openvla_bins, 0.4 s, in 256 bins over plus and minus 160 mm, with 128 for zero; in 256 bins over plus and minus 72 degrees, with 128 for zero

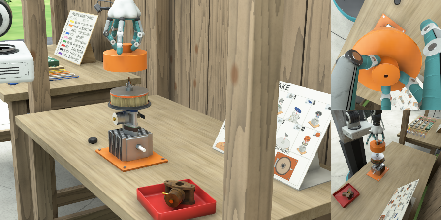R -132 -210 1704, -1 96 29, 98 -5 20, 42, tips 0 -28 146, 90 -29 145, 17 24 146, -17 24 146, -90 -29 145. Base. Camera 1395, 0 -96 -28

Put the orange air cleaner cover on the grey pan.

136 168 131 128 128 128 45 128 128 128 128 128 128 128 128 128 128 128 128 128 128 128 128 128 128
